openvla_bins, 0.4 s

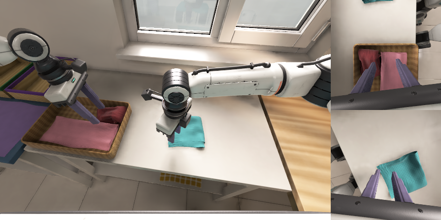R 33 94 525, 4 57 82, 54 -70 46, 34. L -247 12 507, 21 60 77, 0 79 -61, 58. Base. Head 0 52. Camera 1297, 0 -61 -79

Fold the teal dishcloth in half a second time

128 129 130 128 125 124 68 128 128 128 128 128 128 115 128 128 128 128 128
